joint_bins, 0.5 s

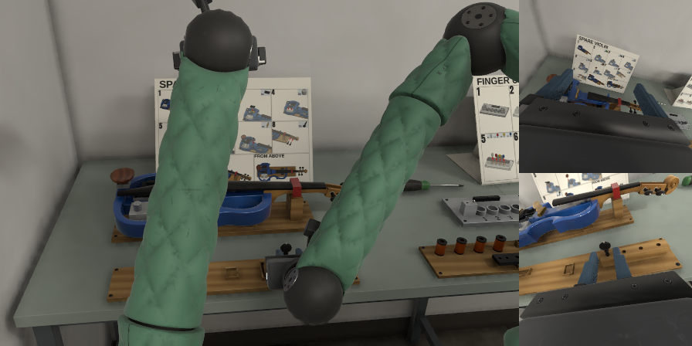R joints 97 -12 -128 99 -135 104 144, 687 211 928, 86 -35 -38, -38 -92 0, 27. L joints 39 38 -9 123 -132 75 16, 805 291 1283, 85 -39 -36, -40 -92 6, 110. Torso joints 740. Base. Camera 76 621 1503, 77 -43 -47, -48 -88 1

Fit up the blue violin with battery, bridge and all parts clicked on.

126 130 122 121 123 120 127 63 124 128 128 129 127 126 127 255 135 128 128 128
